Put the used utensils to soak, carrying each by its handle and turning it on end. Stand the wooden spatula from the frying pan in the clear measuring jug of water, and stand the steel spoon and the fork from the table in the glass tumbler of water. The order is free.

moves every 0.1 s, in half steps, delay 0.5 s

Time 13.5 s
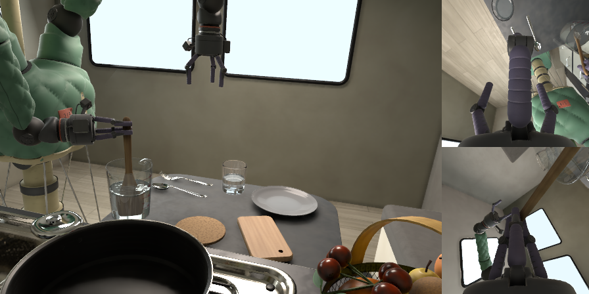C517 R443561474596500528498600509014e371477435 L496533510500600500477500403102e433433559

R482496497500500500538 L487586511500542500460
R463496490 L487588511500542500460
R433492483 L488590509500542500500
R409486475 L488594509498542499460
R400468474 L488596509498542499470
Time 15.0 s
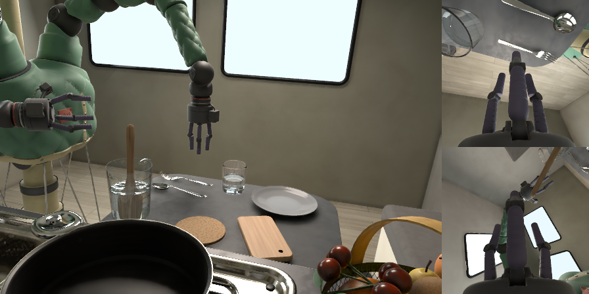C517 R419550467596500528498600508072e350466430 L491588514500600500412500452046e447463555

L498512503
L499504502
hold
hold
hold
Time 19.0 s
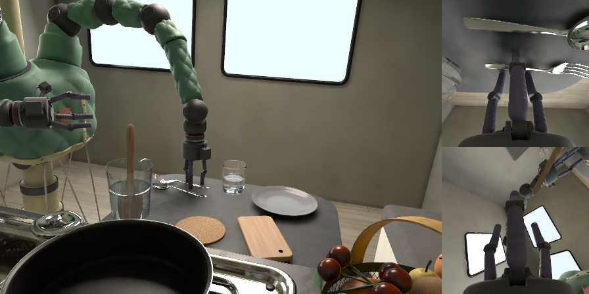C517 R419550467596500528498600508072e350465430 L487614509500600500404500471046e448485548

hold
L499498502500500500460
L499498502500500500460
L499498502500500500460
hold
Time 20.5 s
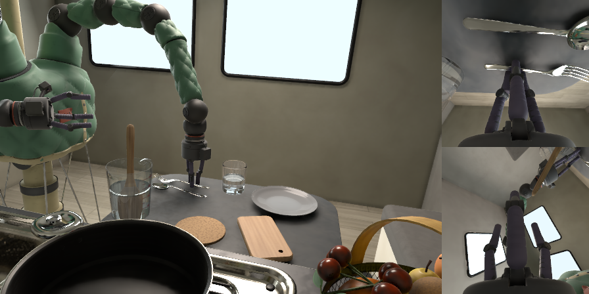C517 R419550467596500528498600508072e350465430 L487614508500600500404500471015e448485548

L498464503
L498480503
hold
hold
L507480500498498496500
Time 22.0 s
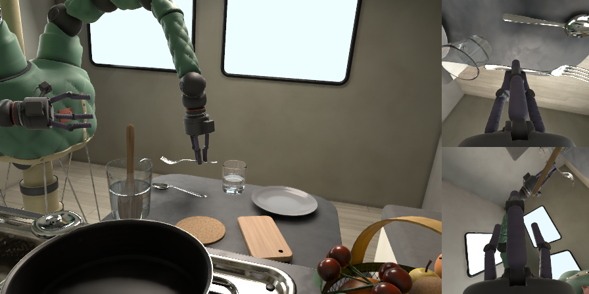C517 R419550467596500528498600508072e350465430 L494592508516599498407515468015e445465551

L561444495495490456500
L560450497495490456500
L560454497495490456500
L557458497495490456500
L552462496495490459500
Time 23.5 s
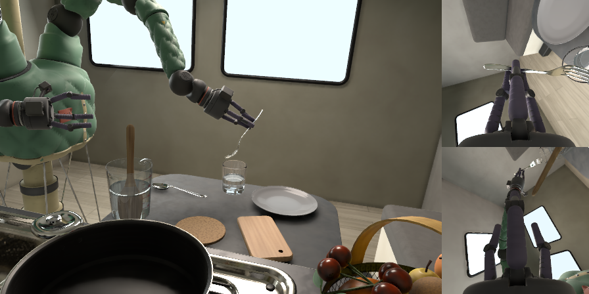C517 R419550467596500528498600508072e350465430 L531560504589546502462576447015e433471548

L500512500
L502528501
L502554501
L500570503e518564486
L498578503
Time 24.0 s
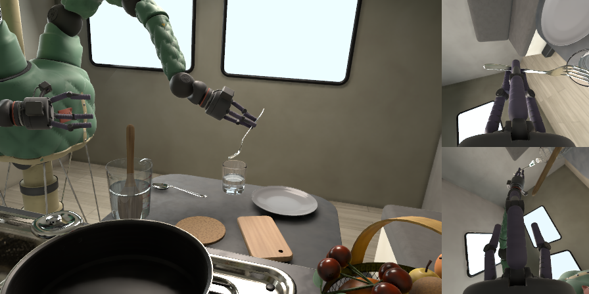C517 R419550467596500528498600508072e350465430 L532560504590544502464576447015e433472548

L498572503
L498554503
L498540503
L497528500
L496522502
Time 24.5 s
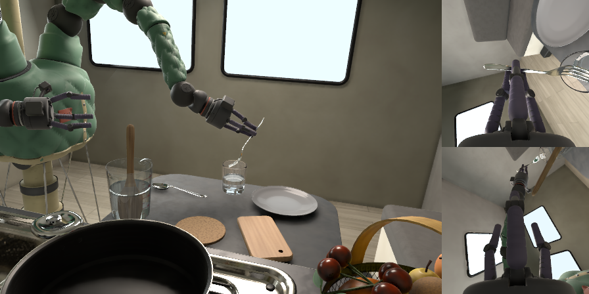C517 R419550467596500528498600508072e350465430 L533568504590544502464576447015e435479547

L498512503
hold
L499498502
hold
hold
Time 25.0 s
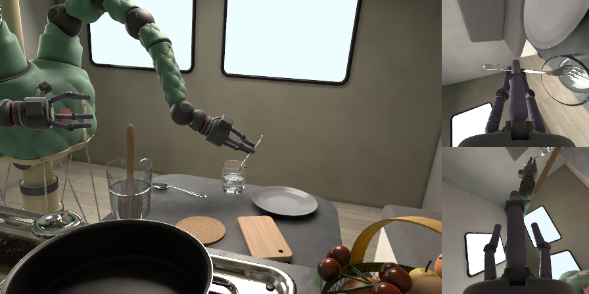C517 R419550467596500528498600508072e350465430 L532582504590544502464576447015e436490545

L499496502500500500530
hold
hold
hold
hold
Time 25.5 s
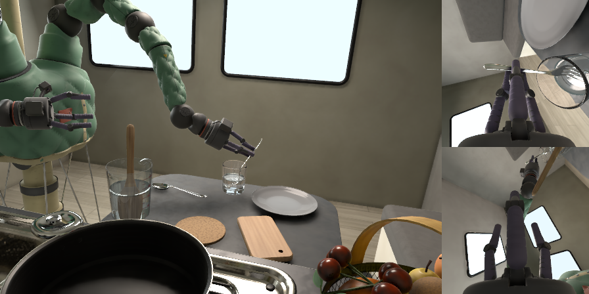C517 R419550467596500528498600508072e350465430 L532584504590544502464576447015e436492545

hold
hold
hold
L490494503
L476486502
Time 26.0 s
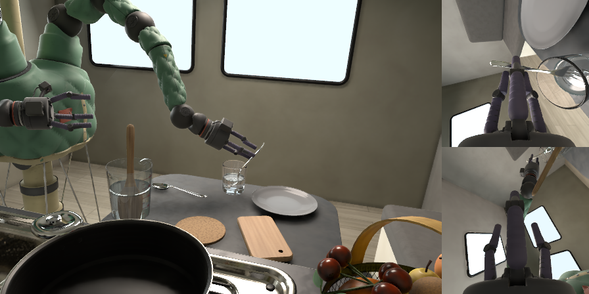C517 R419550467596500528498600508072e350465430 L532584504590544502464576447037e436492545

L454478501500500503500
L430468498500502510500
L419468495503504520500
L420476493503506530500
L427488491504508538500
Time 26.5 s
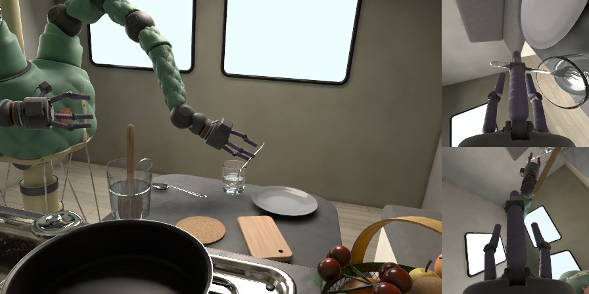C517 R419550467596500528498600508072e350465430 L532584504590544502464576447045e436492545

L431498489505510541500
L433504486506510542500
L433510486505510544500
L437514484505510544500
L440522481504512542500
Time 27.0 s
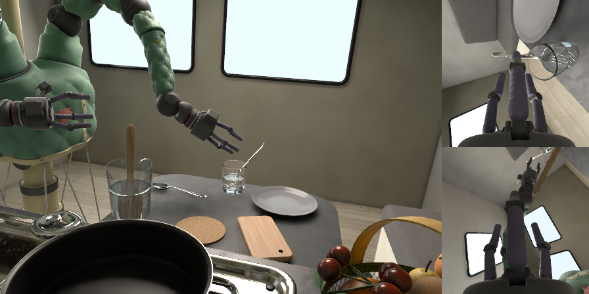C517 R419550467596500528498600508072e350465430 L518578503585553500455573449045e432478546

L443528480504512542500
L447532481505510541500
L453534483506510542500
L456540485506510542500
L464542488504510542500
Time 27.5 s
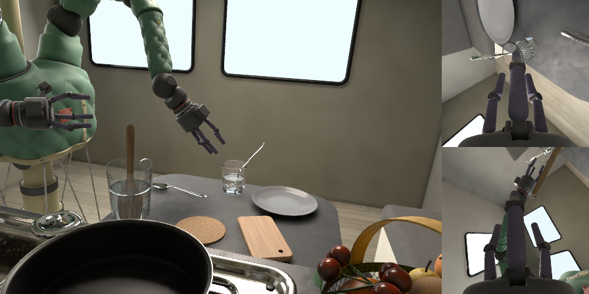C517 R419550467596500528498600508072e350465430 L503580499564577498430556456046e432465546

L467544491504510542500
L475544494505510541500
L479546495504510538500
L484544495502508531500
L488538499500506520500
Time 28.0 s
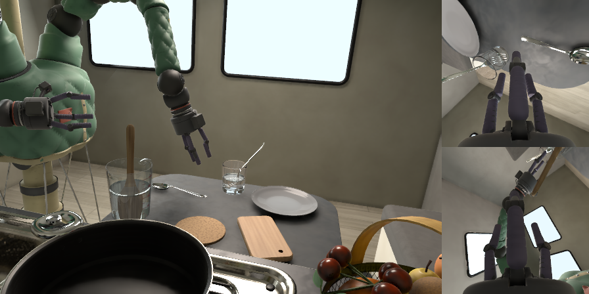C517 R419550467596500528498600508072e350465430 L492588495535594498412532464045e438463542

L493528502500504510500
L496518502
L499508502
L499502502500500500500
hold
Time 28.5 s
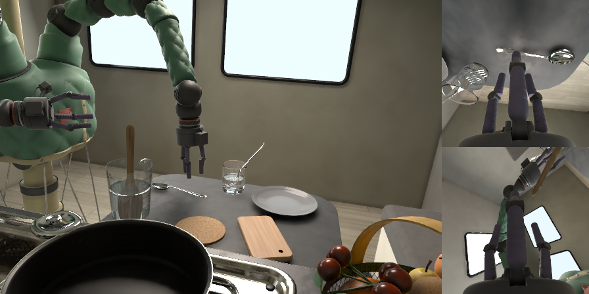C517 R419550467596500528498600508072e350465430 L486599493505600499404505472045e444474539

hold
L496512502
L496526502
L495540504
L498542503
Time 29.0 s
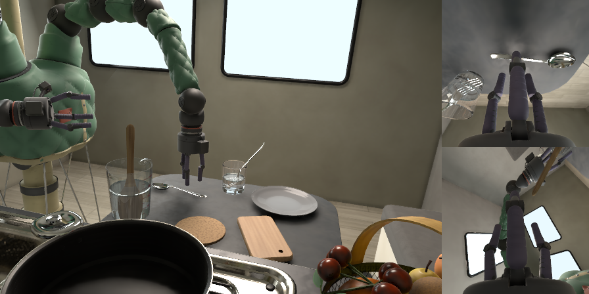C517 R419550467596500528498600508072e350465430 L486604493500600500404500473046e445480538

L498538503
L498528503
hold
L499502502
hold
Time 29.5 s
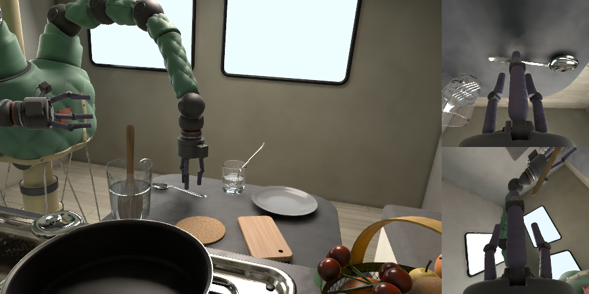C517 R419550467596500528498600508072e350465430 L486608493500600500404500473045e445484538

L499498502500500500460
L499498502500500500460
L499498502500500500460
hold
hold
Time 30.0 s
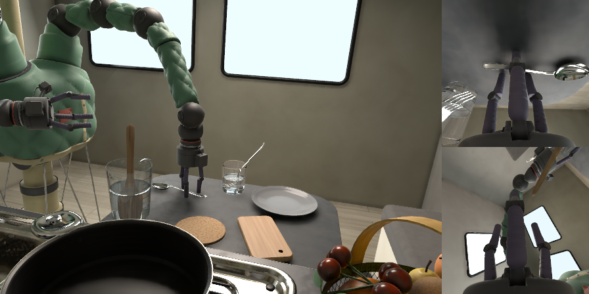C517 R419550467596500528498600508072e350465430 L485614493500600500404500473046e445489537

L499498502498500499460
L500498503498500499473
L498498503
L498492503
L499482502
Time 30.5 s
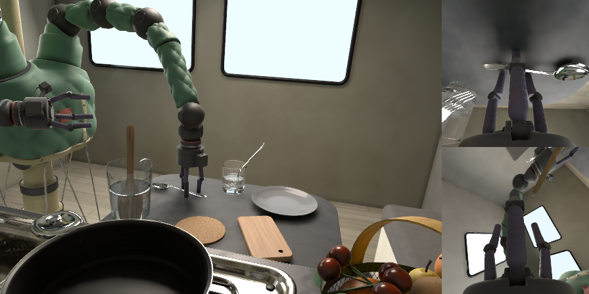C517 R419550467596500528498600508072e350465430 L485614493500600500404500473042e445489537

L500464500
L499450502
L498446503
L499452502
L499466502
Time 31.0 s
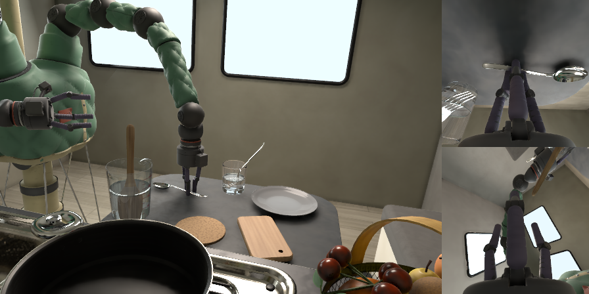C517 R419550467596500528498600508072e350465430 L485614493500600500404500473016e445489537

L499480502
hold
hold
hold
L509486504501498496500
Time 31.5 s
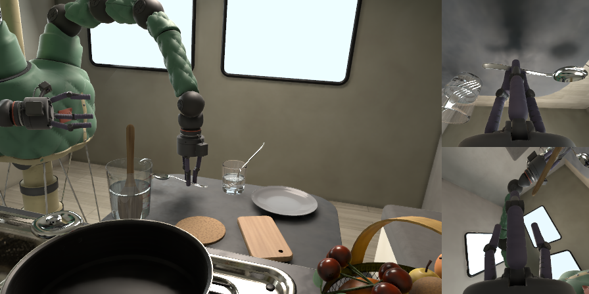C517 R419550467596500528498600508072e350465430 L485605493501600499404501473016e445480538

L522476507503494490500
L538458513506490482500
L547446517507486473500
L555438520511482466500
L557434520511480461500
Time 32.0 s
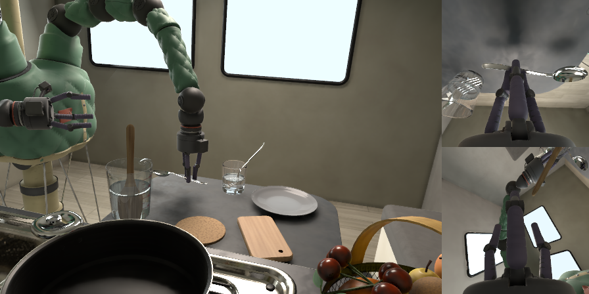C517 R419550467596500528498600508072e350465430 L485603493501600500404500473016e444479538

L559434518511480461500
L560434517511482461500
L559436518511482461500
L555438516511480458500
L554440515511480458500
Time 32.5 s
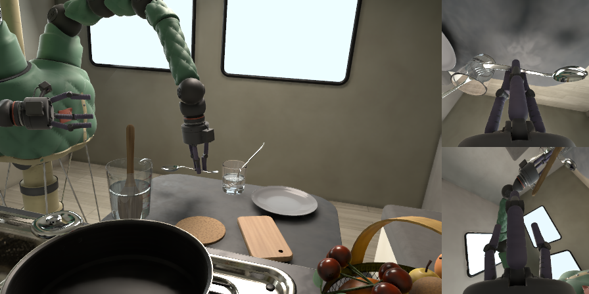C517 R419550467596500528498600508072e350465430 L494595495516599505408517466016e443472539

L552444514511480458500
L551446512511480461500
L546448512511480461500
L542450511511480461500
L537456510512482459500
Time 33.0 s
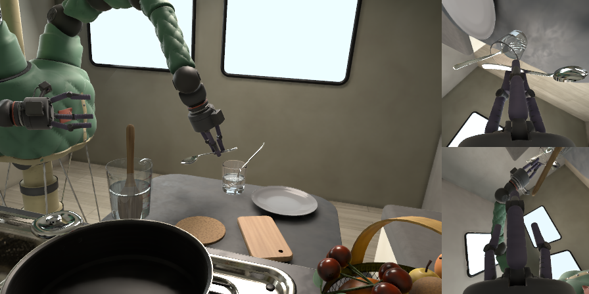C517 R419550467596500528498600508072e350465430 L508581499544588518424547456016e440467538

L532460507511482458500
L529462504510482460500
L525464503510482463500
L520470503511482466500
L513478502509486472500
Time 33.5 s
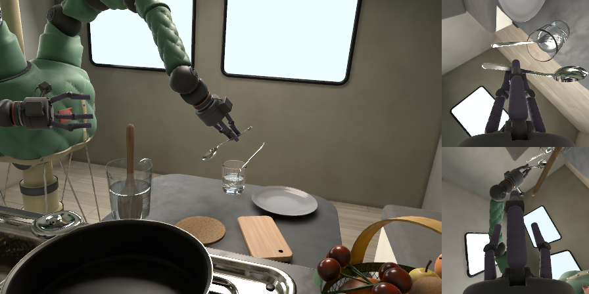C517 R419550467596500528498600508072e350465430 L519569501564569533450571451016e437470533

L512484501505492479500
hold
L505494504502498494500
hold
L500496503
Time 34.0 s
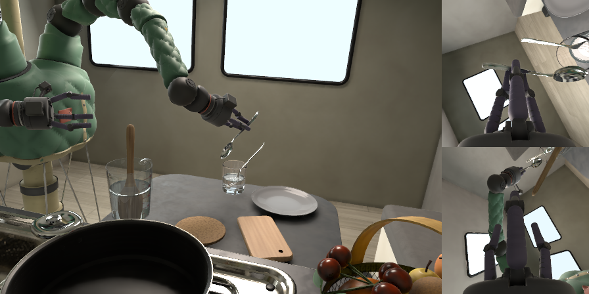C517 R419550467596500528498600508072e350465430 L527561502576542550483587453016e435483525

hold
hold
L499514502
L499532502
L498552503
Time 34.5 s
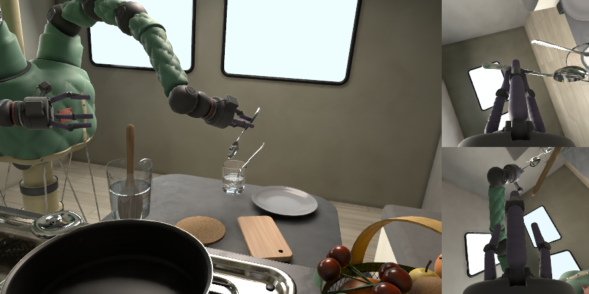C517 R419550467596500528498600508072e350465430 L528560502577535553491589454016e435487524

L498558503
L498558503
L498552503
L499542502
L496536502
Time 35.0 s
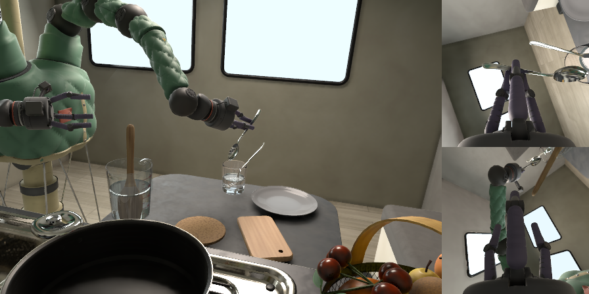C517 R419550467596500528498600508072e350465430 L529563502577535553491589454016e435492523

L498530503
L498528503
L498528503
L498526503
L498514503
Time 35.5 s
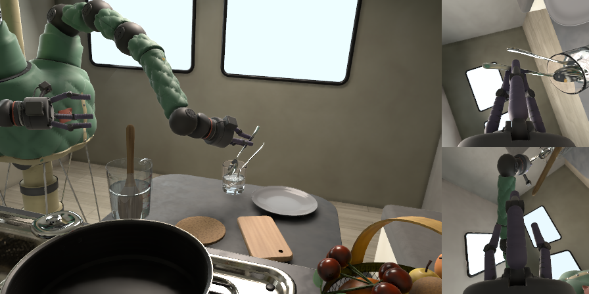C517 R419550467596500528498600508072e350465430 L529575502577535553491589454016e434502522

hold
L499498502
L499496502
hold
hold
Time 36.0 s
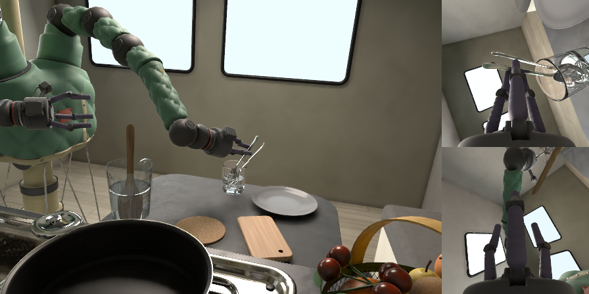C517 R419550467596500528498600508072e350465430 L529583502577535553491589454016e432511522

hold
L498496503498500499530
hold
hold
L498496503500500500500
